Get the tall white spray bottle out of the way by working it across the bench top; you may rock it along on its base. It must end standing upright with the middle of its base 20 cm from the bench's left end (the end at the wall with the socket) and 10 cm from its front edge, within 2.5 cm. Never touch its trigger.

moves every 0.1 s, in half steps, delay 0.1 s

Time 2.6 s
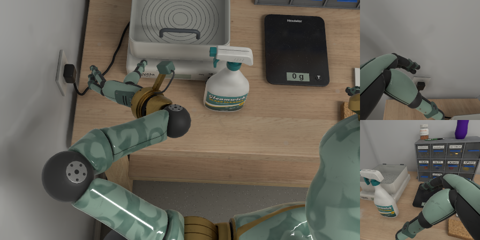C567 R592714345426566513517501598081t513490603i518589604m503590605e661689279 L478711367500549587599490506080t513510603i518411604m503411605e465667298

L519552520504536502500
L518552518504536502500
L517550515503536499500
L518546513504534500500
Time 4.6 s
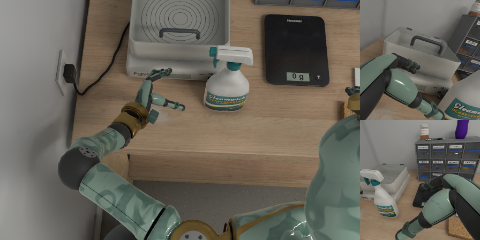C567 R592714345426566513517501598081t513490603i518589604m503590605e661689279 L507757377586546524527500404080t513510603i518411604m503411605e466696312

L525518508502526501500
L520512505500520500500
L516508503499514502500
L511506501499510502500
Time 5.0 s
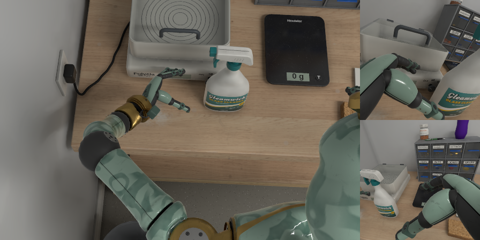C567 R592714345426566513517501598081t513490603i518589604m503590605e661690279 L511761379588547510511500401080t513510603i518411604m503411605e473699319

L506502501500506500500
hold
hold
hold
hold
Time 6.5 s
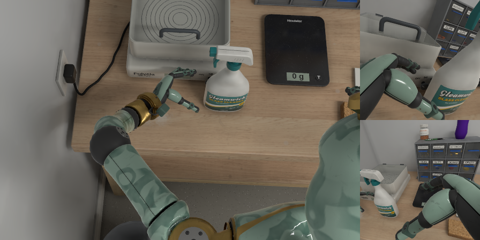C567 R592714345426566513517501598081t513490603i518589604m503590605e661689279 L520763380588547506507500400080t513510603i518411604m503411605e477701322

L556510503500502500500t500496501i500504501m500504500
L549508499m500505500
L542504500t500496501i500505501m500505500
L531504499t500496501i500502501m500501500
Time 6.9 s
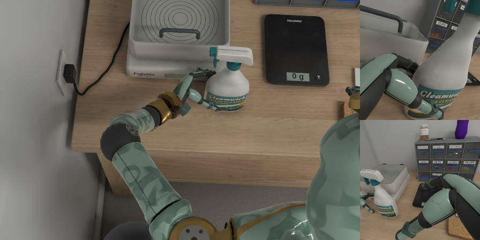C567 R592714345426566513517501598081t513490603i518589604m503590605e661690279 L531765381588547505506500400078t513506604i518416605m503415605e481704324

L521502497t500491501i500505501m500501500
L511500496t500497501i500502500m500501500
Lt500493501i500505500m500504500
Lt500488501i500508501m500506500
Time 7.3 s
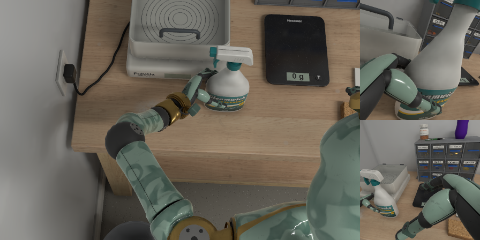C567 R592714345426566513517501598081t513490603i518589604m503590605e661690279 L534765381588547505506500400070t513501606i518420606m503417605e482704325

Lt500490501i500506501m500504500
Lt500490500i500506501m500504500
Lt500493499i500506500
Lt500493499i500506500m500503500
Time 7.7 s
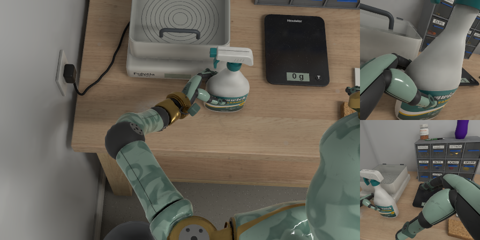C567 R592714345426566513517501598081t513490603i518589604m503590605e661690279 L534765381588547505506500400054t513490606i518424607m504422605e482704325

Lt500493499i500507500m500504500
Lt501492499i500509500m500505500
Li500509499
Lt501491498i500509499
Lt501489498i500510499m500505499
Lt501486497i500511499m500506499
Lt501485498i500512499m500507500
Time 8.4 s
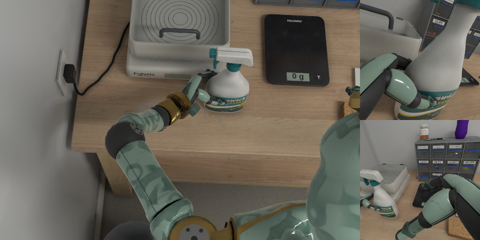C567 R592714345426566513517501598081t513490603i518589604m503590605e661690279 L534765381588547505506500400051t513490605i518427606m504426605e482704325

hold
hold
L500496496
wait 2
L490498493500496500500
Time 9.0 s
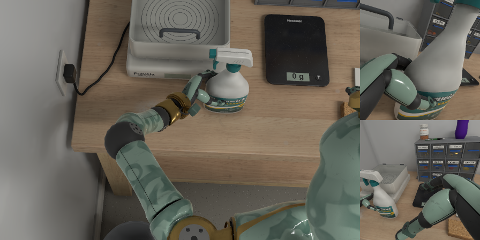C567 R592714345426566513517501598081t513490603i518589604m503590605e661690279 L534765381588547505506500400051t512491605i518428605m503426605e482704325

L480498486500492500500
L465498481500486500500t502484498i499511499m500506499
L451500477500480500500
L438500472500474500500
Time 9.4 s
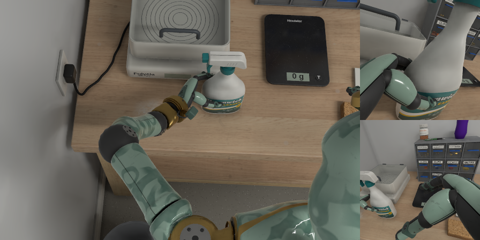C567 R592714345426566513517501598081t513490603i518589604m503590605e661690278 L529765379587547513514500401051t512490605i518428605m504426605e476704320

L425502471500468500500
L420504473500464500500
L420506477497464501500e466502459
L423506485497464501500
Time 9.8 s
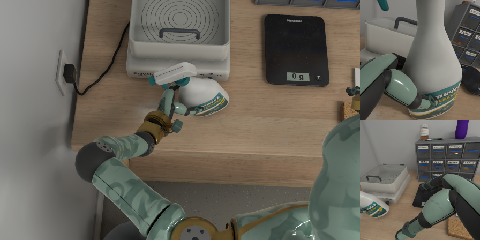C567 R592714345426566513517500599081t513490603i518589604m503590605e661689279 L513765374582546534538501408050t515491605i518428605m503428605e466703311

L429502491500464500500
L435500493499468502500
L443500495499472502500t496483498m500503500
L453500497499476502500
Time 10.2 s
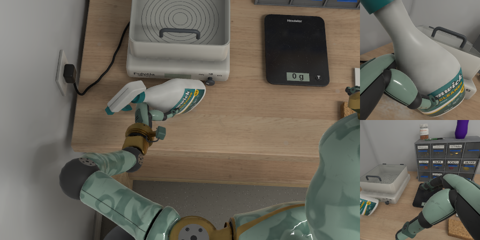C567 R592715345426566513517501598081t513490603i518589604m503590605e661689279 L498765374571546553560499420050t516491605i518428605m503429605e463703306

L461500499501480503500
L471500500501486503500
L479500499499490502500t495483498i500510500m501503499
hold
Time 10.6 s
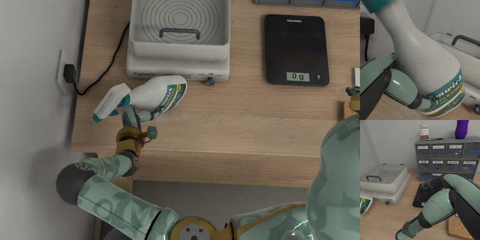C567 R592714345426566513517501598081t513490603i518589604m503590605e661689279 L490765374563546562570499429050t516491605i517428605m503429605e462703304

L496500498
hold
Lt495483497
L500500500
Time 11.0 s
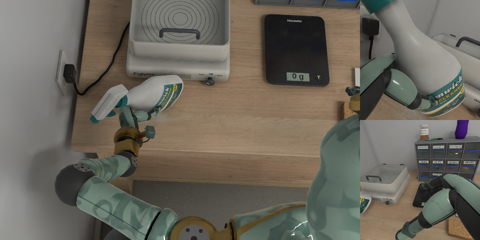C567 R592714345426566513517501598081t513490603i518589604m503590605e661689279 L489765374563546563571499430050t515491605i518428606m504429605e462702304

L501498503501504503500
L501498507501510503500
L506498512499518502500
L511498514499522502500
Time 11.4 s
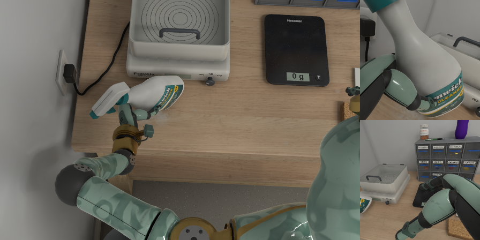C567 R592714345426566513517501598081t513490603i518589604m503590605e661689279 L490765375567546558566500424050t512491604i518428606m504428605e462702305

L516498517501526503500
L522498519500530500500t500484498
L527498517500528500500
L529500514499526502500
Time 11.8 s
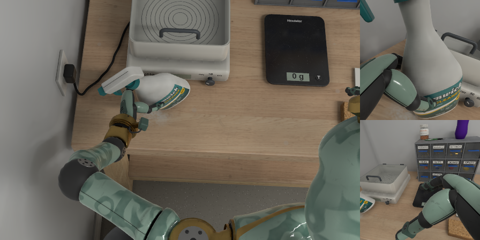C567 R592714345426566513517501598081t513490603i518589604m503590605e661689279 L494764379577547543549500413050t511491604i518428606m504428605e464702308

L527502508500520500500
L525504503500516500500
L521506501500512500500
L520506501t501484498
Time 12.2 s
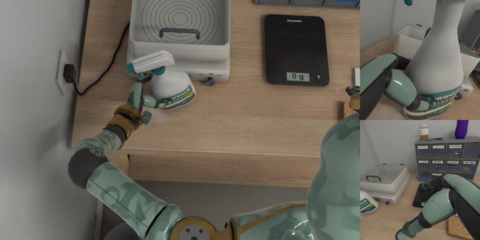C567 R592714345426566513517501598081t513490603i518589604m503590605e661689279 L500765381582547533537500407050t511491604i518428606m504427605e468703313

L514504498500504500500
L510502498t503484498
hold
hold
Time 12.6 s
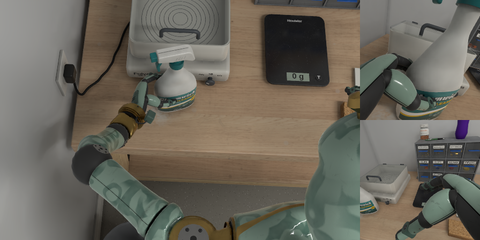C567 R591714345426566513517501599081t513490603i518589604m503590605e661689279 L502766381582547531535500406050t512490604i518428606m504427605e468703314

hold
hold
hold
hold
L503500499
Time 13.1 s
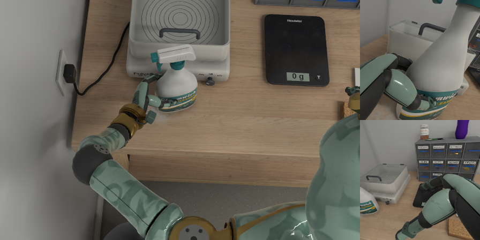C567 R592714345426566513517501599081t513490603i518589604m503590605e661689279 L502766381582547531535500406050t512490604i518428606m504427605e469703314

L504500500
L504500500
hold
hold
hold
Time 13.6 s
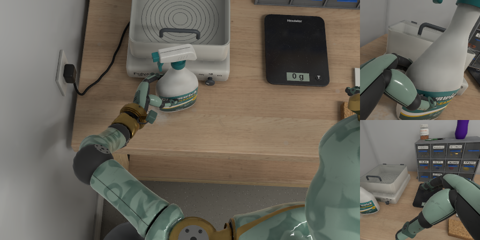C567 R592714345426566513517501598081t513490603i518589604m503590605e661689279 L503766381582547531535500406050t512490604i518428606m504427605e469704314

Lt501491500i500506500m500503500
Lt500499500i500501500m500501500
Lt500501500i500499500m500499500
Lt500502500i500497500m500497500
Lt500503500i500496500m500496500
Lt500509500i500493500m500493500
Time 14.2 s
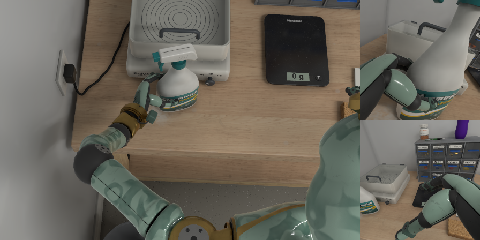C567 R592714345426566513517501598081t513490603i518589604m503590605e661689279 L503766381582547531535500406056t513493604i518425606m504425605e469704314

Lm500495501
Li499498500
hold
Lm499500500
L501504498
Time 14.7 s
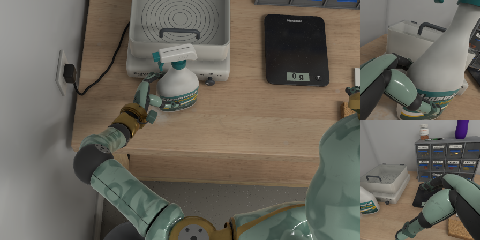C567 R592714345426566513517501598081t513490603i518589604m503590605e661689279 L503766381582547531535500406069t513502604i517420606m504420605e469704314

L501512498
L502520496
L502528496
L501526498
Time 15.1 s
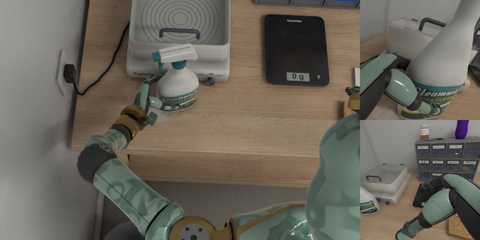C567 R592714345426566513517501598081t513490603i518589604m503590605e661689279 L503770381583547531535500406069t513502604i517420606m503420605e471707315

L501520498
L501512498
hold
hold
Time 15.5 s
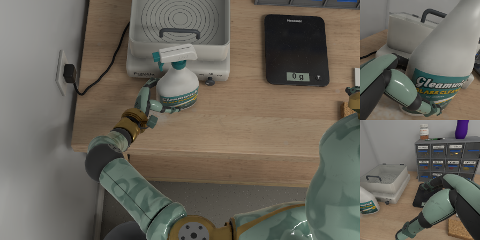C567 R592714345426566513517501598081t513490603i518589604m503590605e661689279 L503773381583547531535500406069t513502604i517420606m503420605e473710316

Lt500496500i500501500m500503500
Lt500488500i500510500m500512500
Lt500488500m500512500
Lt500495500i500509500m500505500
Li500498500
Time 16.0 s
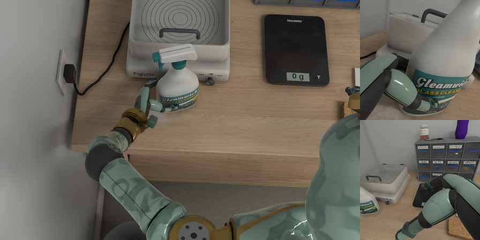C567 R592714345426566513517501598081t513490603i518589604m503590605e661689279 L503773381582547531535500406053t513494604i517428606m503428606e473710316

Lt500492500i500501500m500502499
Lt501485499i500505500m500504499
Lt501483498i500509499m500506499
Lt501483498i500510499m500508499
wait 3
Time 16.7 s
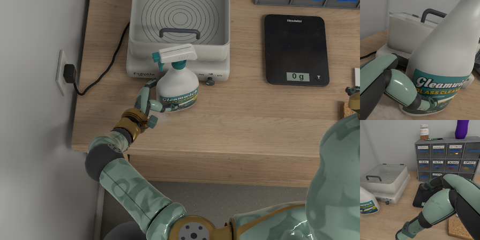C567 R592714345426566513517501598081t513490603i518589604m503590605e661689279 L503773381582547531535500406051t513492604i518428605m503428605e473710316

hold
L497498496
hold
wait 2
L496500494501496498500
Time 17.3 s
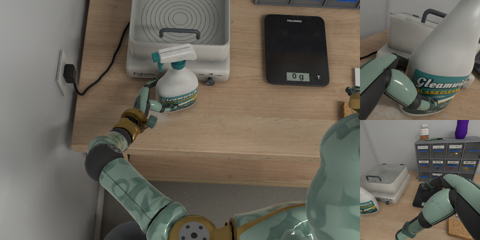C567 R592714345426566513517501598081t513490603i518589604m503590605e661689279 L503773381582547531535500406051t513492604i518428605m503428605e473709316

L490500489500490500500e488504488
L483498485500484500500e481500480
L476498482500480500500
L470498479500476500500
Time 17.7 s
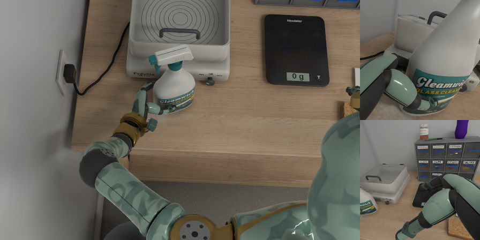C567 R592714345426566513517501598081t513490603i518589604m503590605e661690279 L499773379579547540545500411051t513492604i518428605m503428605e469709312

L468498478501472498500
L470498479501472498500
L472498480500476500500
L477498483500480500500
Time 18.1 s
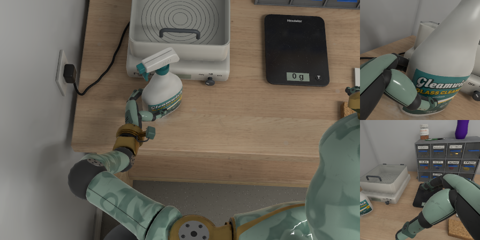C567 R592714345426566513517501598081t513490603i518589604m503590605e661690279 L492773376569547555563500422051t513492604i518428605m503428605e465709308

L483500485500482500500
L486500487500486500500
L487500489500490500500
L492500494500494500500
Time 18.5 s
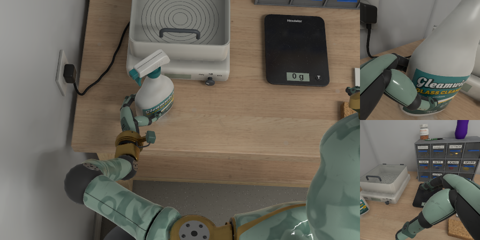C567 R592714345426566513517501598081t513490603i518589604m503590605e661690279 L489773374562547563571500429051t513492605i518428605m503428605e464709306

hold
L499498497
hold
hold
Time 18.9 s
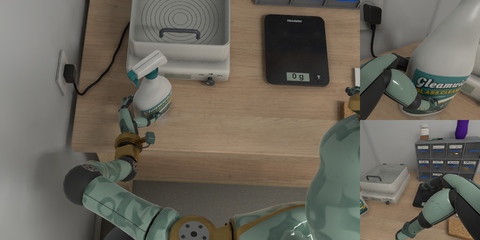C567 R592714345426566513517501598081t513490603i518589604m503590605e661689279 L489773373562547563572500430051t513492605i518428605m503428605e464708306

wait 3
L503498499
hold
hold
Lt500487499i500507500m501506500
Lt500496500i500502500m500502500
Lt500501500i500499500m500499500
Lt500502500i500498500m500498500
Lt500503500i500497500m500497500
Lt500504500i500496500m500496500
L501500498t500508500i500494500m500494500
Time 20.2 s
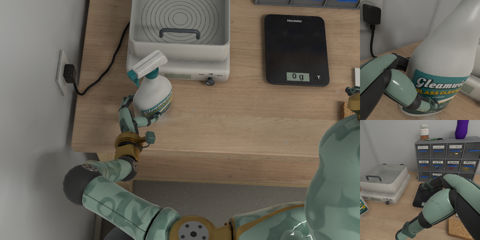C567 R592714345426566513517501598081t513490603i518589604m503590605e661690279 L489773374562547563571500430058t512495605i518424605m503424605e464708306

Lt500506500
hold
hold
Lt500505500i500496500m500495500
L495498491t500509499i500491499m500490500
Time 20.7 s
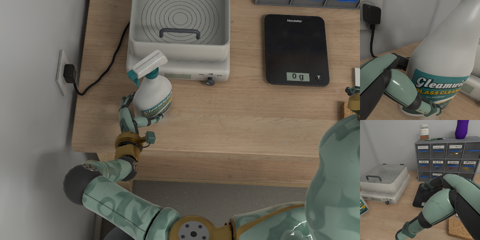C567 R592714345426566513517501598081t513490603i518589604m503590605e661689279 L489773374562547563571500430071t512503605i518419606m503419606e464708306

L488496483
L477494474
L470492466
L462486453
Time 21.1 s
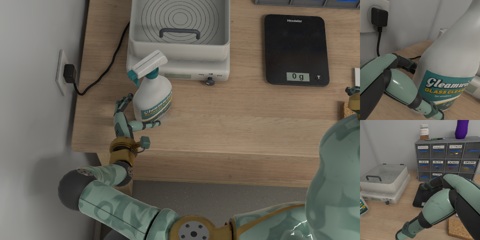C567 R592714345426566513517501598081t513490603i518589604m503590605e661689279 L484772369562547563572500430080t512510603i518411604m503410606e461707302

L459482443
L458474435
L459468434
L468466438
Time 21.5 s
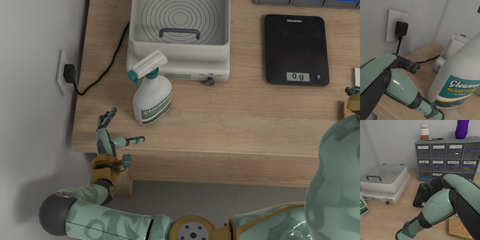C567 R591714345426566513517501598081t513490603i518589604m503590605e661689279 L474766355562547563572500430080t512510603i518411604m503410605e455701287

L478468449
L487474463
L493482477
L499490488
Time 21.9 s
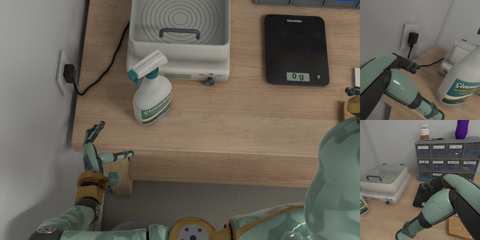C567 R592714345426566513517501598081t513490603i518589604m503590605e661689279 L471761346562547563572500430080t512510603i518411604m503410605e454697275

hold
hold
L501500498
hold
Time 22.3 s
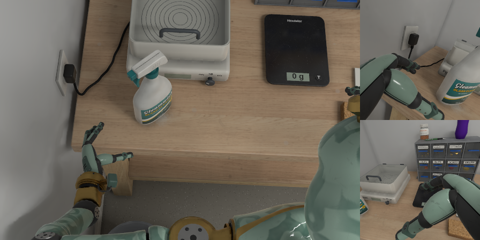C567 R592714345426566513517501598081t513490603i518589604m503590605e661689279 L471761346562547563571500430080t512510603i518411604m503410605e454696274

hold
hold
hold
hold
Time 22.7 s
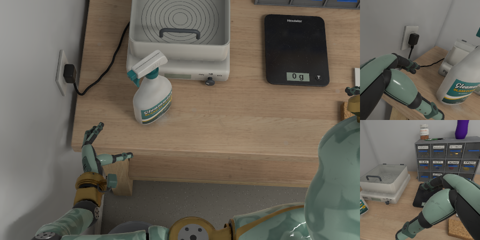C567 R592714345426566513517501598081t513490603i518589604m503590605e661689279 L471761346562547563571500430080t512510603i518411604m503410605e454696274

hold
hold
hold
hold
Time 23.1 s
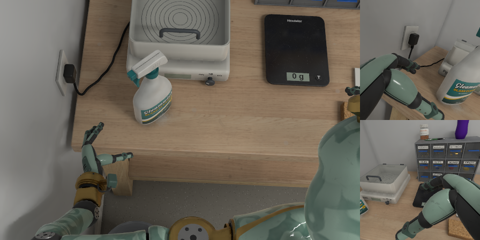C567 R592714345426566513517501598081t513490603i518589604m503590605e661689279 L471761346562547563571500430080t512510603i518411604m503410605e454696274

done
